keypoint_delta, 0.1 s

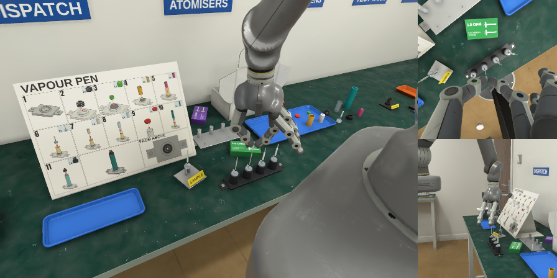R 145 406 527, 10 99 2, 98 -10 -15, 0, tips 0 -13 176, 30 110 168, 0 10 179, -30 111 168. Camera 1354, 3 61 79, 100 -6 0

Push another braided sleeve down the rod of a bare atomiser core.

R500507501504499499495500501t500504499i500501500m500493498r500500500
